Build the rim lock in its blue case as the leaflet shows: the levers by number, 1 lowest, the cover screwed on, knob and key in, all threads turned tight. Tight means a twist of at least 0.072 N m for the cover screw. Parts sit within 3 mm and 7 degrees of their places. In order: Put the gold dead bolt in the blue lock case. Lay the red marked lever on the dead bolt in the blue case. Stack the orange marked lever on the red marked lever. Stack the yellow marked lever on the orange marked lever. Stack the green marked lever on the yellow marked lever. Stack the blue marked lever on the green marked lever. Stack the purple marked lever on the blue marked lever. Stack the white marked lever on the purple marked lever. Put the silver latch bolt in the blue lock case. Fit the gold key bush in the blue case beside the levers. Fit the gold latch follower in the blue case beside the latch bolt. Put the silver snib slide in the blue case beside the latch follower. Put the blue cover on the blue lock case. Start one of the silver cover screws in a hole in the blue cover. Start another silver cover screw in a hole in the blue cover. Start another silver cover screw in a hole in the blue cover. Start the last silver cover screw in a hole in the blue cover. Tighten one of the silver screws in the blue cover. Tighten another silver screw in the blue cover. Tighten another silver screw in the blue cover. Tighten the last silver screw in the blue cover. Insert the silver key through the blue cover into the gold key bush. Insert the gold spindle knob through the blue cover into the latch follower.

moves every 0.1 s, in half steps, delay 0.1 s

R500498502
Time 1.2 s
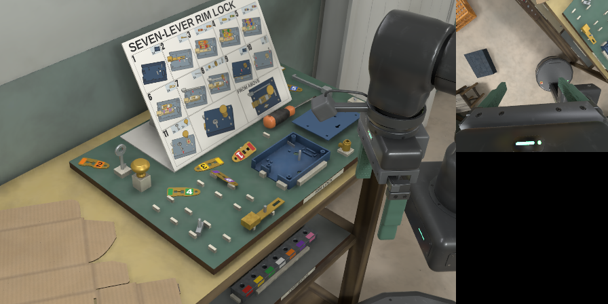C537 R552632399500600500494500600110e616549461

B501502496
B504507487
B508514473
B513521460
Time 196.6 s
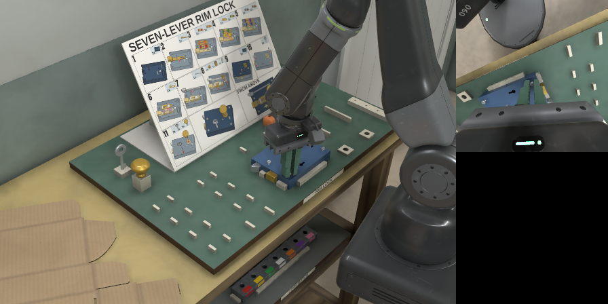C537 R538702500500600500401500484008e555556472

R502500498500620500500
R502500498500618500500
R502500498500618500500
R500500498500620500500
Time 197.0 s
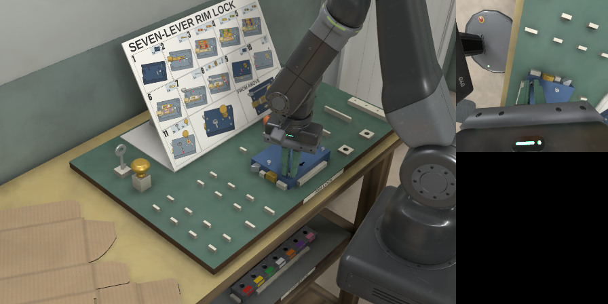C537 R538702499500600500426500567008e555556472

R500500498500620500500
R500500500500620500500
R500500500500620500500
R500500500500618500500
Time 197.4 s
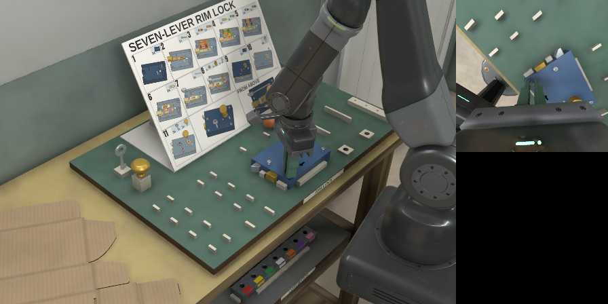C537 R538702499500600500507500600008e555556472

R500500500500618500500
R500500500500620500500
R500500500500620500500
R500500500500618500500
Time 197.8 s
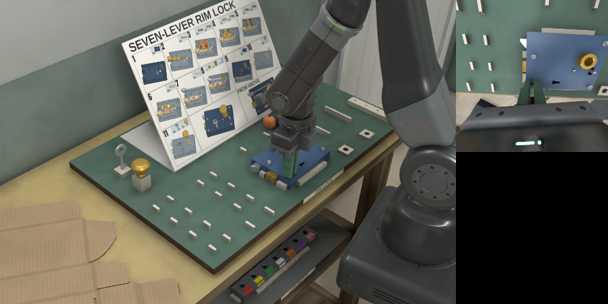C537 R538702499500600500575500566008e555556472

R500500500500618500500
R502500500500620500500
R502500500500620500500
R502500500500620498500
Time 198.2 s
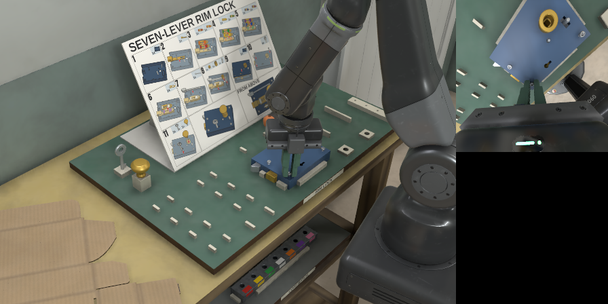C537 R538702499499600500598500482008e555556472

R502500500500620498500
R502500500500618500500
R502500500502618500500
R502500500500620498500
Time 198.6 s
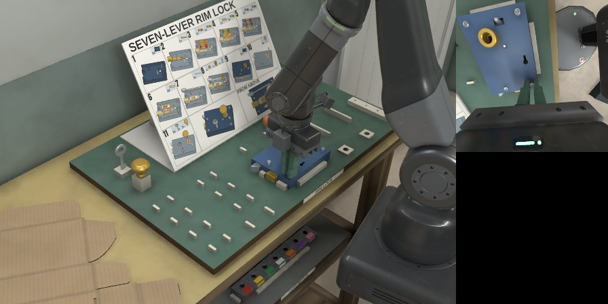C537 R538702499500600500548500412008e555556472

R502500500500620500500
R502500500500592500500
R502500500500544500500
hold
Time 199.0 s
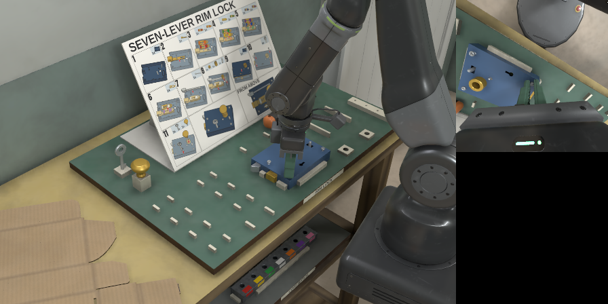C537 R538702499500600500475499403008e555556472

hold
R502500500502500500510
R502500500502500500506
hold
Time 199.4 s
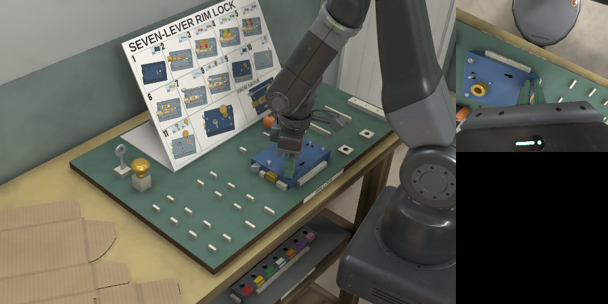C537 R538702499500600500474500403008e555556472

hold
hold
hold
R502498498500492500500
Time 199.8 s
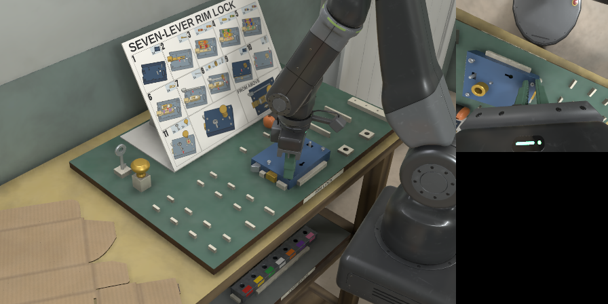C537 R538702500500600500475500403014e555556472

R502498498500450500500
R500500500500406500500
R500500500500386500500
R500500500500382500500
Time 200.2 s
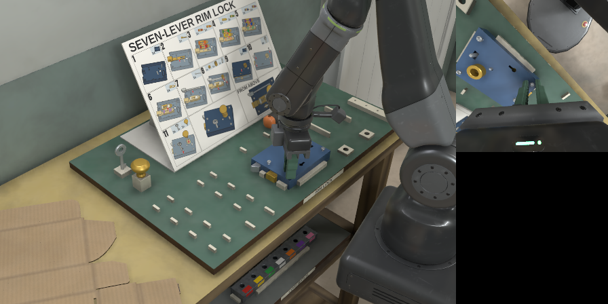C537 R538702500500600500532500405014e555556472

R502498498500382500500
R502500500500382500500
R500500500500382500500
R500500500500380500500
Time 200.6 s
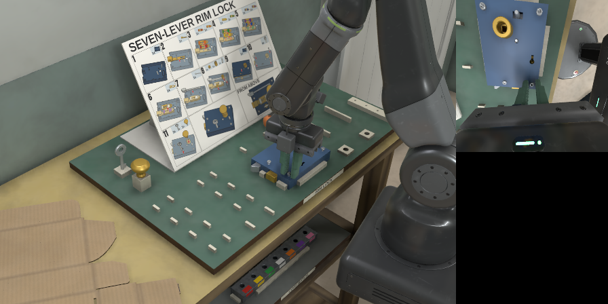C537 R538702500500600500594500465014e555556472

R500498498500380500500
R502498498500382500500
R502500500500382500500
R502500500500382500500
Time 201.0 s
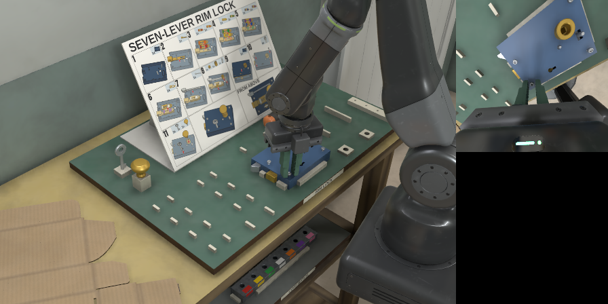C537 R538702500500600500580500560014e555556472

R500500500500380500500
R500498498500380500500
R500500498500382500500
R500500500500382500500
